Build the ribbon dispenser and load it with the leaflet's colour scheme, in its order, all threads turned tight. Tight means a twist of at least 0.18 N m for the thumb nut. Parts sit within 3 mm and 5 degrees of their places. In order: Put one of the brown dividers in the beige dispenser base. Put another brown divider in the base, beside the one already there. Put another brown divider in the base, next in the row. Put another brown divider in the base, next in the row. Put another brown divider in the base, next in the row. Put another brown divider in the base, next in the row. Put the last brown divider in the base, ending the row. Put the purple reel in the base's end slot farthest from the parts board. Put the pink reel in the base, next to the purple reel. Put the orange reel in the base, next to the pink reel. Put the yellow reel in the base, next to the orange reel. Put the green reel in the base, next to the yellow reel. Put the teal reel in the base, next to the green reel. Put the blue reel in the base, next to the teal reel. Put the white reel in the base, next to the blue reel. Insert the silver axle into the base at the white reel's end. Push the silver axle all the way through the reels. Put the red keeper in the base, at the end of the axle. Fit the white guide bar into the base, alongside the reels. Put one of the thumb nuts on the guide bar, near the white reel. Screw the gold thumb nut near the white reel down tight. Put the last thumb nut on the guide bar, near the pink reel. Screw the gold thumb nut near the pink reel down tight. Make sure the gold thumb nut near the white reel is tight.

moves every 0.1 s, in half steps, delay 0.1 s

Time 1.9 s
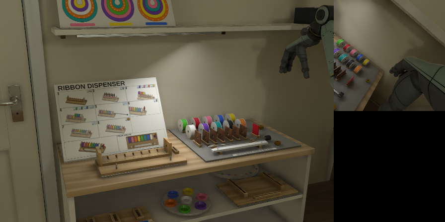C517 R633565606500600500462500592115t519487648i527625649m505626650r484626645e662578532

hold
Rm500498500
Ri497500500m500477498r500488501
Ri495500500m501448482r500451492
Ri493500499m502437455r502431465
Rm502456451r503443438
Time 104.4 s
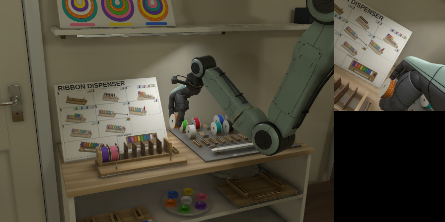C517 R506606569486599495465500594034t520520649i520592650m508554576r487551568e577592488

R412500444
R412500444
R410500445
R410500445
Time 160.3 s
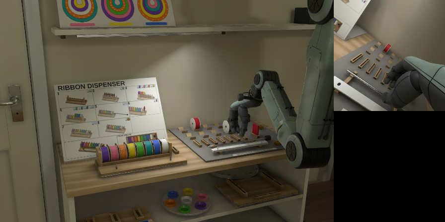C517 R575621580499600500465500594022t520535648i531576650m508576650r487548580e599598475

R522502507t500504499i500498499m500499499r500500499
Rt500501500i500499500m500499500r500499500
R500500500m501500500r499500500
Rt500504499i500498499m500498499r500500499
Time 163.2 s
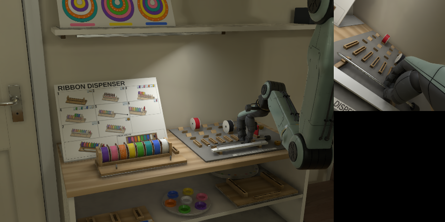C517 R582631582500600500465500594003t519545648i530567650m509567650r487549573e600598473

Rt501514495r500501497
R500492500
R500484500r500501497
R493472498
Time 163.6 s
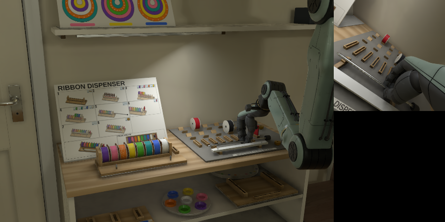C517 R582630582500600500465500594003t519545648i531567650m509567650r487550569e600598473

R483462494
R456466485499500498500
R425480478501500497500
R408494473501498497500
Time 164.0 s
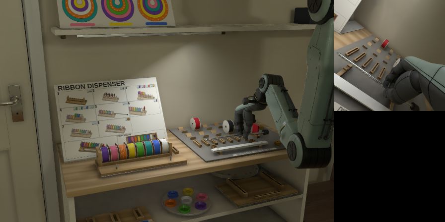C517 R577624580500600500465500594003t519545648i531567650m509567650r487551568e599598474

R403502471
R409504471501500497500
R422502475
R440502483
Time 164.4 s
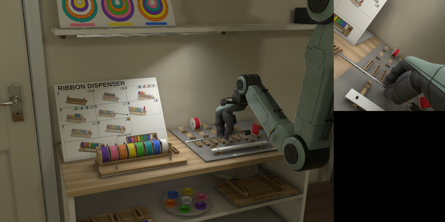C517 R556624574503600501465500594003t519545648i531567650m509567650r487551568e597598472

R460500490
R480500493
R495500498500500500500
R500500500
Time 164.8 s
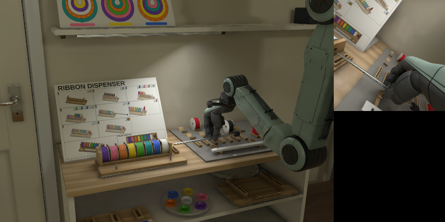C517 R546624571503600501465500594003t519545648i531567650m509567650r487551568e595598472

hold
hold
R497500499499500503500
R494502500
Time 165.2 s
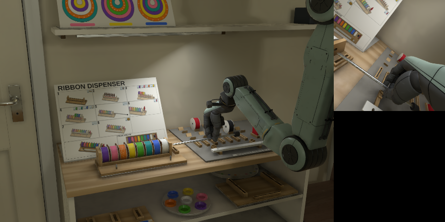C517 R546624571502600501465500594003t519545648i531567650m509567650r487551568e595598472

R492502501499500503500
R490502502
R492504501
R492506501
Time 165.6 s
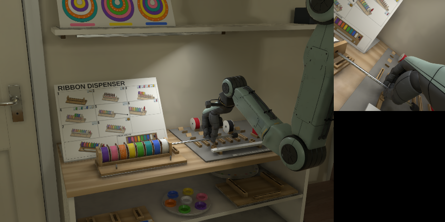C517 R544625572501600500465500594003t519545648i531567650m509567650r487551568e595598473

R492506501
R494506500
R494506500
R494502500
